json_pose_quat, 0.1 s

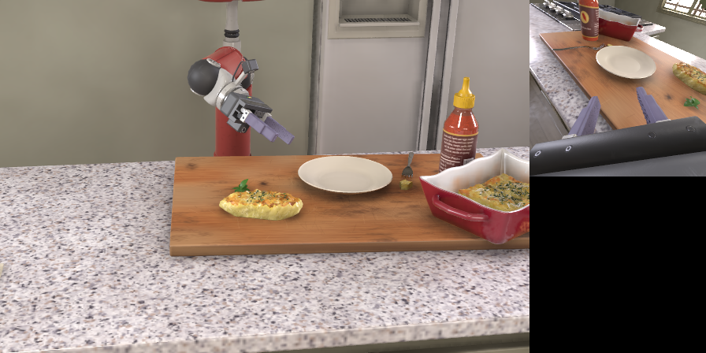R 496 -389 982, 93 -7 -36, 7 -93 36, 59. Camera 1378 -1651 1539, -54 75 -39, 80 59 2
{"arm": {"position": [0.496, -0.389, 0.982], "rotation": [0.133, 0.815, 0.131, 0.548], "gripper": 0.059}}

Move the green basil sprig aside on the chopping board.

{"arm": {"position": [0.502, -0.457, 0.989], "rotation": [0.138, 0.822, -0.028, 0.552], "gripper": 0.057}}
